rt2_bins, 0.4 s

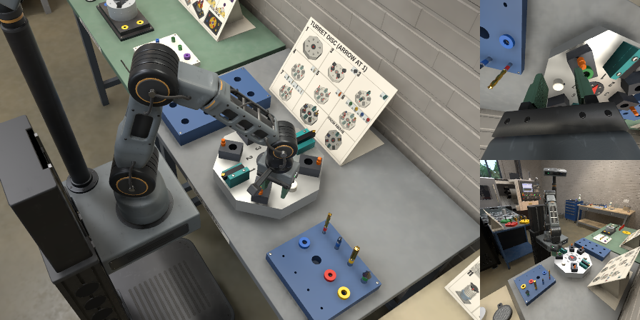R 373 -180 163, 0 0 -100, -49 87 0, 47. Base. Camera -91 -718 1153, 34 52 -78, 85 -52 2

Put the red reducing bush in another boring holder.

0 133 59 107 128 128 90 127 128 128 128
